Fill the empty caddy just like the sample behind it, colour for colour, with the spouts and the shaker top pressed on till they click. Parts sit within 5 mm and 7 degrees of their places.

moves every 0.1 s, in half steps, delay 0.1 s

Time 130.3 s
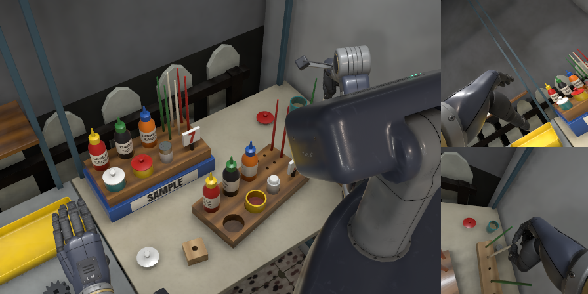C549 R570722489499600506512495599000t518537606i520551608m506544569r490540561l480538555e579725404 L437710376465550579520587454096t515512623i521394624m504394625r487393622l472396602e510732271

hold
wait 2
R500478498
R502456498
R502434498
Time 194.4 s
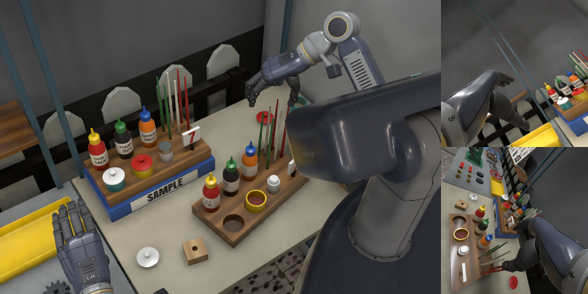C549 R532705469490600500400490500073t515504624i524592625m506594625r490540566l479539559e600702422 L437710376465550579520587454096t515512623i521394624m504394625r487393622l472396602e510732271

R495498574498536496500t500515500i500488500m500488500e491476525
R489522583500536496500t500510500i500487500m500488500e483488519
R485540587500536496500i500488500m500488500e479494517
R487556583500536496500t500502500i500495500m500490500e477500513
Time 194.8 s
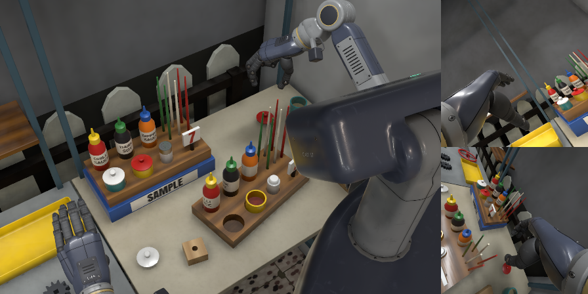C549 R530709487493600500404493527046t515517624i524577625m506579625r490540566l479539559e597698428 L437710376465550579520587454096t515512623i521394624m504394625r487393622l472396602e510732271

R491566579502536496500t500502500i500495500m500495500
R499572574502536496500t500503500m500497500
R508576568500536496500t500503500
R516582559500536496500t500501500m500498500
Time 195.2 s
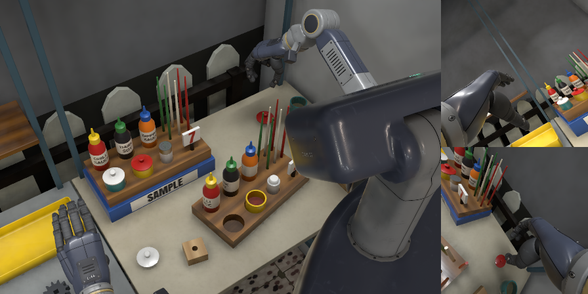C549 R530725504496600500415497552038t515520624i523572625m506573625r490540566l479539559e591699429 L437710376465550579520587454096t515512623i521394624m504394625r487393622l472396602e510732271

R521588553500536496500t500501500m500499500
R523596541502536496500t500501500i500499500e487522489
R518598527502534496500i500501500e487524485
R513594515500526498500e485526485
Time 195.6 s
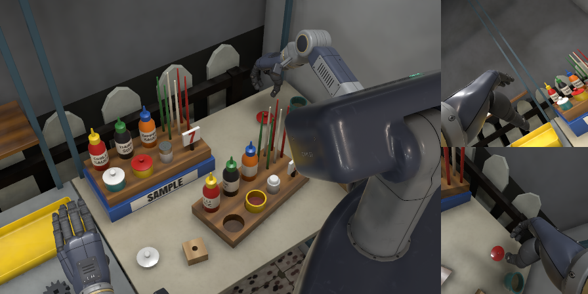C549 R534745514499600500431499573036t515521624i523572625m506572625r490540566l479539559e588703427 L437710376465550579520587454096t515512623i521394624m504394625r487393622l472396602e510732271

R508584505500518498500i500501500e483522487
R504566500e485518491
R500544498e490510495
R500520498502500500500
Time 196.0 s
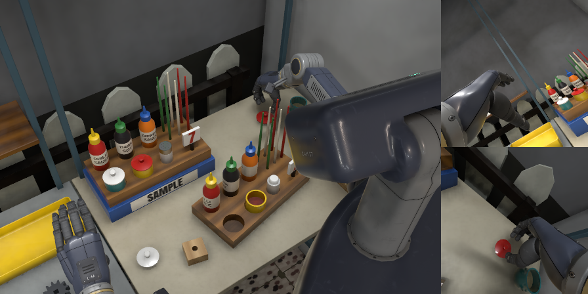C549 R535759515500600500437500578036t515521624i524573625m506572625r490540566l479539559e585707426 L437710376465550579520587454096t515512623i521394624m504394625r487393622l472396602e510732271

hold
hold
R502498496
hold
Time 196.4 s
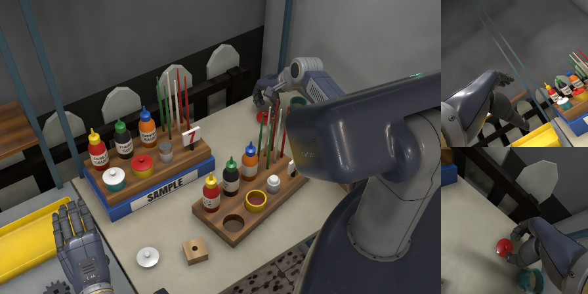C549 R535760515500600500437500578036t515521624i524573625m506572625r490540566l479539559e585707425 L437710376465550579520587454096t515512623i521394624m504394625r487393622l472396602e510732271

hold
R500498498
hold
Rt500504500i500496500m500496500
R500500498t500505500i500495500m500495500
R498504498i500495500
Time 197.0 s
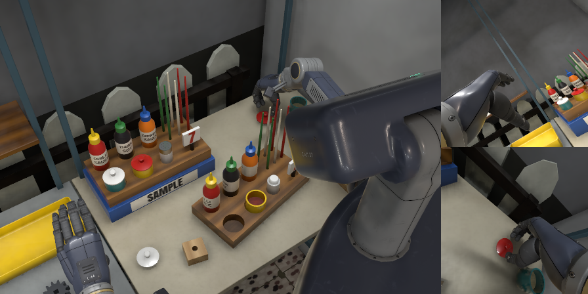C549 R535761515500600500437500578030t515524624i524570625m506569625r490540566l479539559e585707425 L437710376465550579520587454096t515512623i521394624m504394625r487393622l472396602e510732271

R498510498t500504500i500495500m500495500
R500514498t500504500i500495500m500495500
R502514498i500495500
R500512498t500504500i500495500m500495500
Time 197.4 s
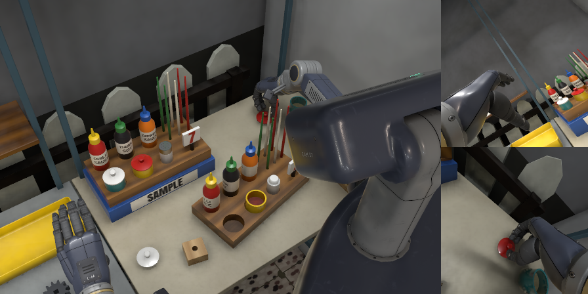C549 R535764515500600500437500578020t515528624i524564625m506563625r490540566l479539559e584708425 L437710376465550579520587454096t515512623i521394624m504394625r487393622l472396602e510732271

R500510498t500504500i500495500m500495500
R502506498t500504500i500495500m500495500
R502502498t500504500i500495500m500495500
Rt500504500i500495500m500495500
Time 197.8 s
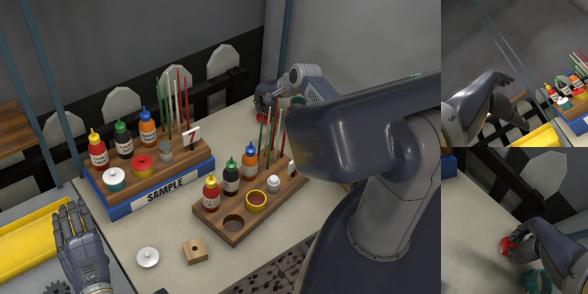C549 R535766515500600500437500578011t515532624i524559626m506558625r490540566l479539559e583708425 L437710376465550579520587454096t515512623i521394624m504394625r487393622l472396602e510732271

R500498496t500499500i500499500m500495500
Rt500504499i499497499m500499499
Rt501511497i499495498m500497498r500500498l500500498
Rt501515496i499494498r500500497
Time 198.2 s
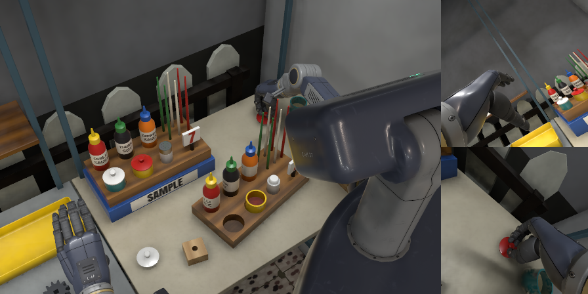C549 R535766515500600500437500578009t515533624i524557626m506556625r490540565l479539559e583708425 L437710376465550579520587454096t515512623i521394624m504394625r487393622l472396602e510732271

R500494498t501513496m500496498l501500497
R500480498t501512496i499493497m500494497r500500497
R500460498r500500497l501501498
R502434496i498492497l500500498
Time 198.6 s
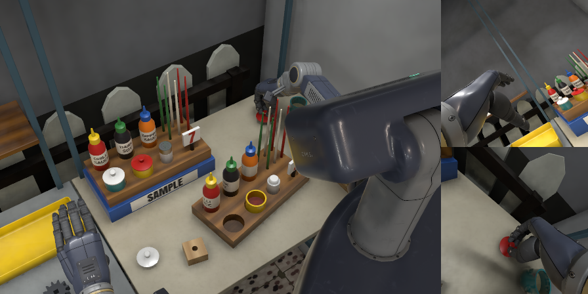C549 R535762515500600500437500578006t515535624i524557625m507556625r490540562l479540556e584708425 L437710376465550579520587454096t515512623i521394624m504394625r487393622l472396602e510732271

R502416492r500500497l500500498
R499402486500496500500e523478511
R499396480500490500500t501514496r500501497l500501498e525472514
R498394472500482500500t501515495i498491497m499493497l500501498
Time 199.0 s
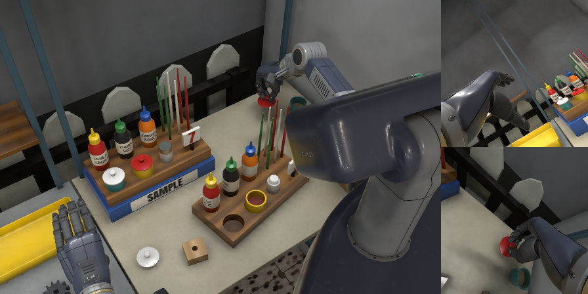C549 R535742513500600501435499576006t515535624i524557625m507555625r490540559l478540554e589704427 L437710376465550579520587454096t515512623i521394624m504394625r487393622l472396602e510732271

R496398462498476500500t502517495i498490497l500501498
R495402452498474500500r500501499l500501498
R494408442498474500500
R494414432500474500500r500501499e524480503
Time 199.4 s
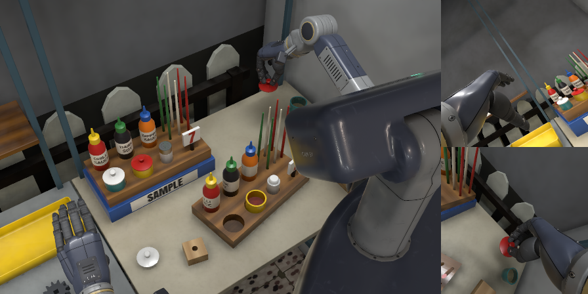C549 R534721504500600501422500563005t516536624i524557626m506555625r490541557l478541551e593699428 L437710376465550579520587454096t515512623i521394624m504394625r487393622l472396602e510732271

R493422422500472500500e524484499
R493432414498472500500e520490497
R490440408498472500500i497489496r500502499e516494495
R488452401498472500500e513500491
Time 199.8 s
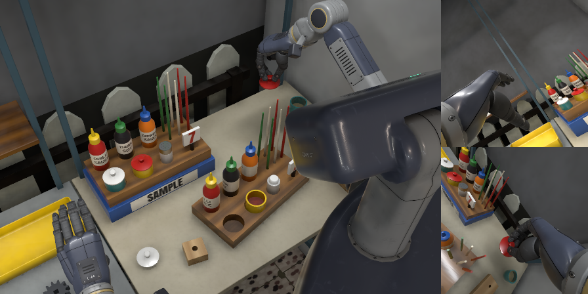C549 R532706486500600501411500546005t516536624i524557626m506555625r490542556l478542551e598697427 L437710376465550579520587454096t515512623i521394624m504394625r487393622l472396602e510732271

R488464397498474500500e511508487
R487480393498474500500e509518481
R485496393498472500500e507524478
R486516395498472500500e502534470
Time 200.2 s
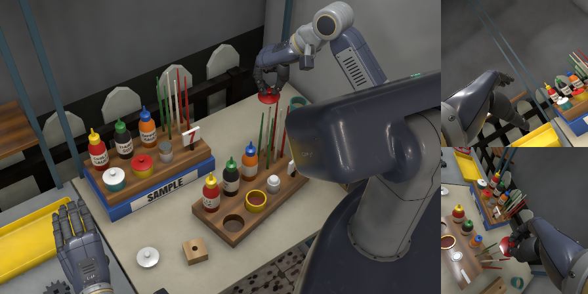C549 R530702464500600501404500528005t516536624i524557626m506555625r490543556l478542551e601700423 L437710376465550579520587454096t515512623i521394624m504394625r487393622l472396602e510732271

R484534399498472500500e500544462
R484550405496472502500e495550452
R485562413498474500500
R485574425498474500500
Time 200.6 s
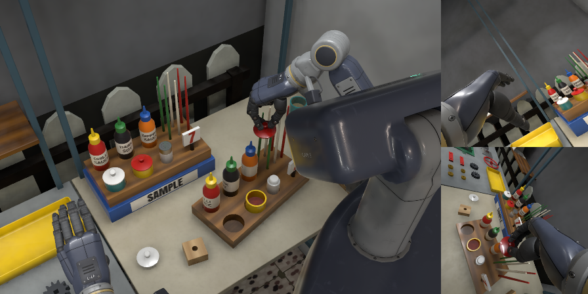C549 R526712444500600501400500508005t516536624i524557626m506555625r490543556l478542551e600711412 L437710376465550579520587454096t515512623i521394624m504394625r487393622l472396602e510732271

R488582437498474500500
R491590448500474500500
R491594458500478500500e483544421
R494590472500484500500e481536427
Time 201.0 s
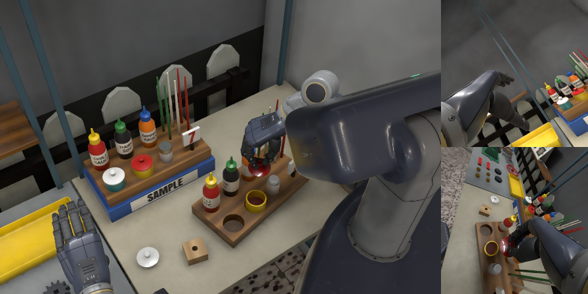C549 R524732432500600500401500489005t516536624i524557626m506555625r490543556l478542551e596723395 L437710376465550579520587454096t515512623i521394624m504394625r487393622l472396602e510732271

R497580484500490500500e468534432
R499562490e456532441
R500542494e457524455
R500520498e475512478
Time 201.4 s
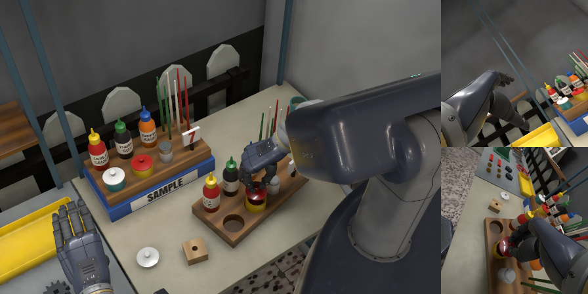C549 R523746430500600500401500485005t516536624i524557626m506555625r490543556l478542551e588730382 L437710376465550579520587454096t515512623i521394624m504394625r487393622l472396602e510732271

hold
Rt501516494i498488495
R502498498
hold
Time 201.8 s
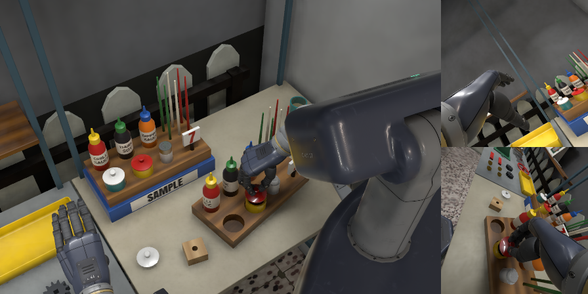C549 R523747430500600500401500485005t515535624i524556626m506555625r490543556l478542551e587730382 L437710376465550579520587454096t515512623i521394624m504394625r487393622l472396602e510732271

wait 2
R502500498
R502500500
R502500500
hold
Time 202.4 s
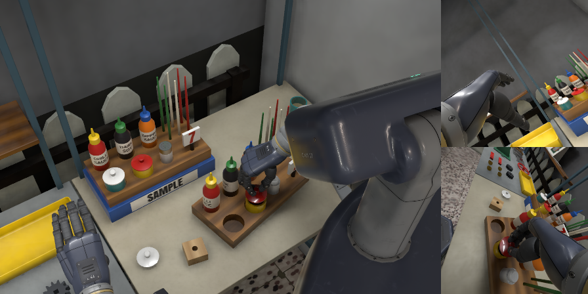C549 R523747431500600500401500485005t515535624i524556626m506555625r490543556l478542551e587730382 L437710376465550579520587454096t515512623i521394624m504394625r487393622l472396602e510732271

hold
R502504498500500496500m500495498
R502510498500500494500e492502502
R502512500e484506495
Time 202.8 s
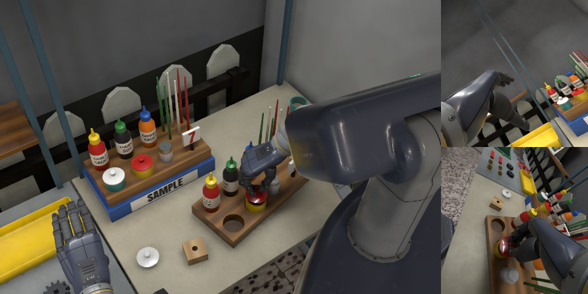C549 R524748431503600500401502485005t515535624i525556626m506555625r490543556l478542551e586730382 L437710376465550579520587454096t515512623i521394624m504394625r487393622l472396602e510732271

R500512498e481506489
R500512498500500500500e481506487
R500510498e483504489
Re490502495
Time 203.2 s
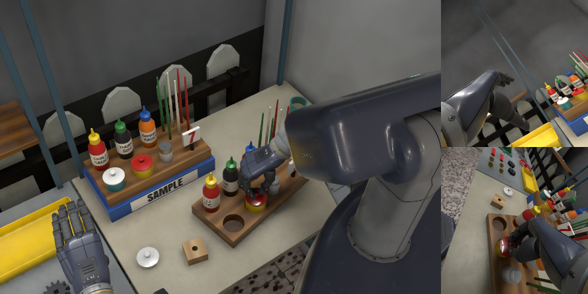C549 R523751431503600499401503485005t515535624i525556626m506555625r490543556l478542551e582731379 L437710376465550579520587454096t515512623i521394624m504394625r487393622l472396602e510732271

R502500498
hold
hold
Rt502512496i498492497m500496498
R502496498t501504499i499497499m500499499e494502500
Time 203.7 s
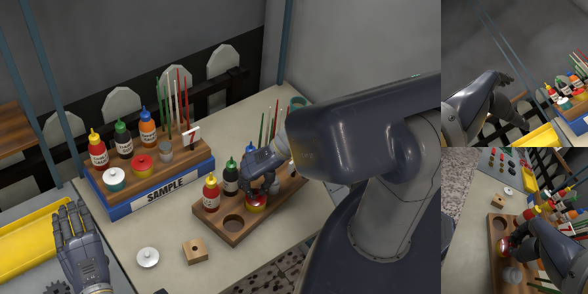C549 R524751431503600499401503485005t515535624i525556626m506555625r490543556l478542551e582732379 L437710376465550579520587454096t515512623i521394624m504394625r487393622l472396602e510732271

Rt500499500i500501500m500501500e490502501
R500492498t500498500i500502500m500502500
R502478500t500497500i500503500m500503500e497498512
R504462500t500496500i500504500m500504500e499496522
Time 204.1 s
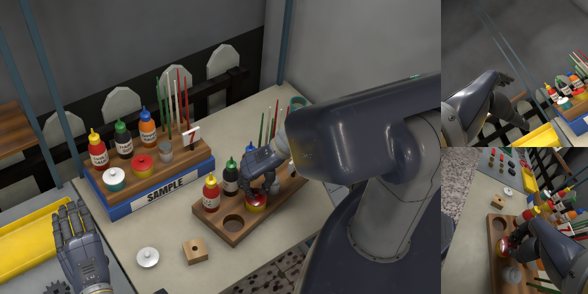C549 R524749431503600499401503485010t515533624i525559626m506557625r490543556l478542551e580732380 L437710376465550579520587454096t515512623i521394624m504394625r487393622l472396602e510732271

R512446501500504500500t500489500i500513499m500515500r500498504l501499504
R522438505502508500500t500482500i499519499m500521500l500499503
R543444511504518498500t500482500i499520500m500521500r500498507l501498506
R563458520504526498500r500499504l500499503
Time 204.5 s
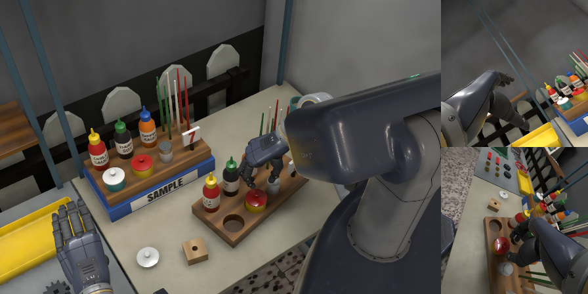C549 R529737432504600501400504492045t515517625i524577625m506577625r490541560l478540554e583730385 L437710376465550579520587454096t515512623i521394624m504394625r487393622l472396602e510732271

R580474531506530500500r500500504l500500503
R591486541508532498500r500500502l500500502e487506485
R593494550508534498500r500500502e478506495
R588500559506534498500r500500502e486502507
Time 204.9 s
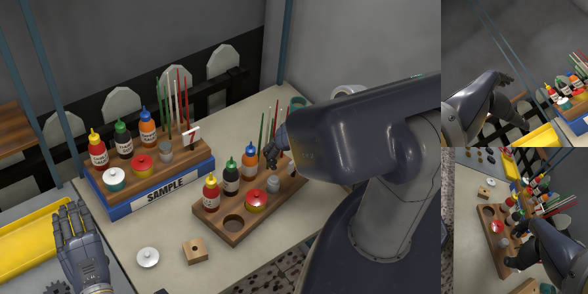C549 R547733441505600505401504517057t515511624i524583626m506582625r490541564l478540558e581731383 L437710376465550579520587454096t515512623i521394624m504394625r487393622l472396602e510732271

R582504567506534498500l501500501e497496518
R577506573508532496500r500499501
R569512582510532495500r500499501
R561518586510534497500l500500501
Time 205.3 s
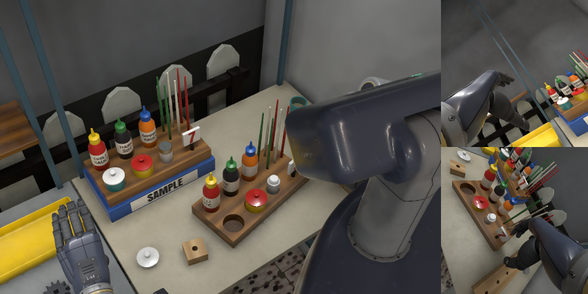C549 R564735458508599508409504541057t515511624i524583626m506582625r490540566l479539559e583730387 L437710376465550579520587454096t515512623i521394624m504394625r487393622l472396602e510732271

R552524589508534498500
R542532592508534498500
R534540592510534497500
R528548590510534497500
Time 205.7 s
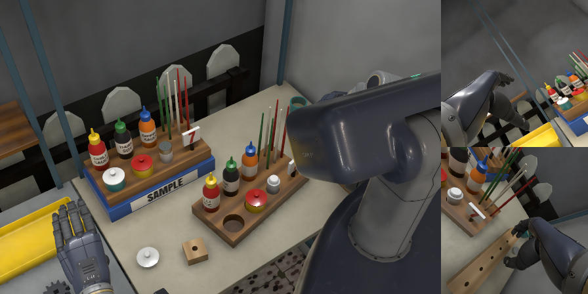C549 R574742478512599510422503563057t515511624i524583626m506582625r490540566l479539560e585728393 L437710376465550579520587454096t515512623i521394624m504394625r487393622l472396602e510732271

R521556587510532497500
R513560583508528498500
R508562572506518498500
R506558560506508498500
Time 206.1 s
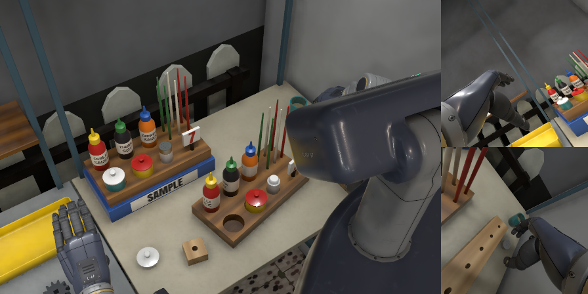C549 R578755496515598511436501577057t515511624i524583626m506583625r490540566l479539560e585726399 L437710376465550579520587454096t515512623i521394624m504394625r487393622l472396602e510732271

R502550538
R499538516e504498506
R498518504502500500500
hold
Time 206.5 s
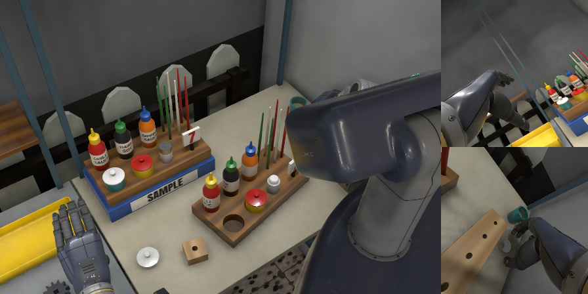C549 R579763502516598513437500578057t515511624i524583626m506583625r490540566l479539560e586725401 L437710376465550579520587454096t515512623i521394624m504394625r487393622l472396602e510732271

R498498498
hold
hold
hold
R500502498t500505500i500495500m500495500
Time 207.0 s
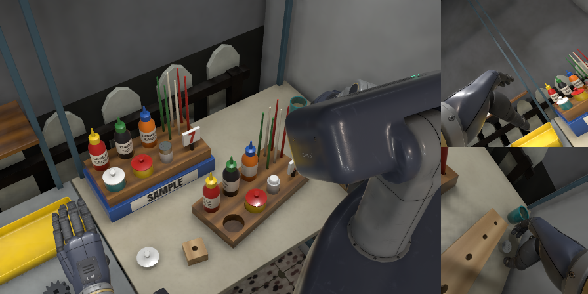C549 R578763502516598513437500578057t515511624i524583626m506583625r490540566l479539560e586725401 L437710376465550579520587454096t515512623i521394624m504394625r487393622l472396602e510732271

R500506498
R500510498t500505500m500495500
R500514498t500504500i500495500m500495500
R500516498t500504500i500494500m500495500
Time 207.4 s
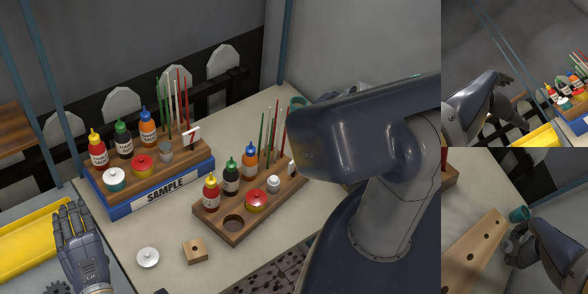C549 R578766502516598513437500578046t515516624i524577626m506577625r490540566l479539560e585725401 L437710376465550579520587454096t515512623i521394624m504394625r487393622l472396602e510732271

R500514498t500504500i500494500m500495500
R500510498t500504500i500494500m500495500
R500506498t500504500i500494500m500495500
R500502498t500504500i500494500m500495500
